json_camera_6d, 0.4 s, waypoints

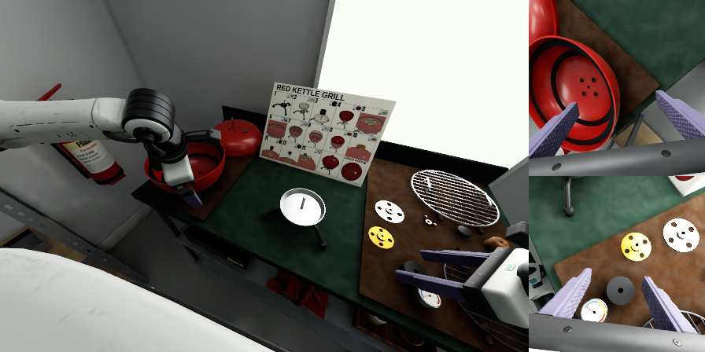R 349 207 405, -24 30 92, 88 -34 33, 84. L -208 13 497, -15 39 91, 37 87 -31, 128. Base. Camera 501, 0 -70 -72
{"right": {"position": [0.349, 0.207, 0.405], "rotation": [-0.414, -0.892, 0.183, 0.879, -0.339, 0.335], "gripper": 0.084}, "left": {"position": [-0.208, 0.013, 0.497], "rotation": [0.916, -0.287, 0.279, 0.369, 0.875, -0.314], "gripper": 0.128}, "base": [0.000, 0.000, 0.000]}

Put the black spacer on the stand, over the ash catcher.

{"right": {"position": [0.350, 0.205, 0.404], "rotation": [-0.346, -0.913, 0.214, 0.917, -0.281, 0.283], "gripper": 0.084}, "left": {"position": [-0.208, 0.013, 0.496], "rotation": [0.916, -0.287, 0.279, 0.369, 0.875, -0.314], "gripper": 0.128}, "base": [0.000, 0.000, 0.000]}
